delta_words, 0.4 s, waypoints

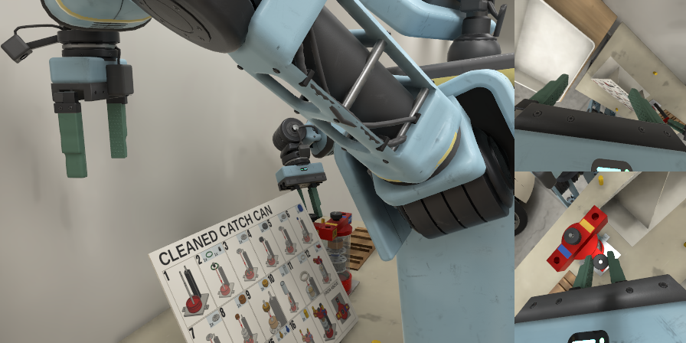R 124 337 1049, 22 85 -48, -91 0 -41, 26. L -199 104 568, 0 100 0, 10 0 99, 110. Base. Camera 515, 0 21 98, 100 2 0

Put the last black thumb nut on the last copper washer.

R away 1 tipaway 4 tipleft 2 open 10 L down 1 away 1 B500500500
